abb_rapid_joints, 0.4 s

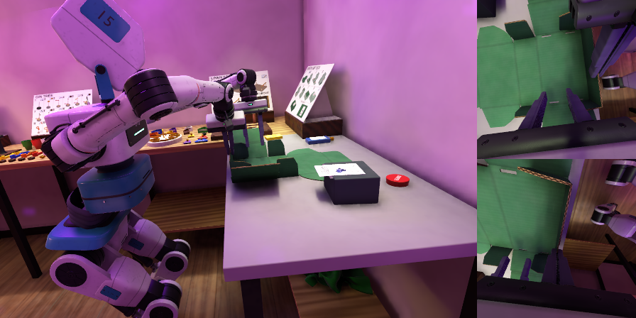R joints 115 24 -105 95 -56 58 -25, 456 41 892, 2 47 -88, -100 3 -1, 3. L joints 99 23 -82 69 101 -94 -42, 557 86 898, 3 -21 -98, -100 1 -3, 48. Torso joints 203. Base. Camera 466 -877 1170, 2 95 -32, 99 -5 -10
T_ROB_R: MoveAbsJ [115.0,23.6,-105.4,94.9,-56.4,57.6,-25.1], vmax, fine, tool0;
T_ROB_R: g_MoveTo 2.7;
T_ROB_L: MoveAbsJ [99.2,22.7,-81.9,69.1,101.0,-93.6,-42.1], vmax, fine, tool0;
T_ROB_L: g_MoveTo 47.9;
Set_torso [202.8];
Set_base [0.0,0.0,0.0];

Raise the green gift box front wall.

T_ROB_R: MoveAbsJ [114.7,23.5,-105.4,94.6,-56.1,57.9,-25.4], vmax, fine, tool0;
T_ROB_R: g_MoveTo 0.1;
T_ROB_L: MoveAbsJ [101.9,9.7,-83.9,37.0,95.4,-96.7,-62.3], vmax, fine, tool0;
T_ROB_L: g_MoveTo 96.2;
Set_torso [201.3];
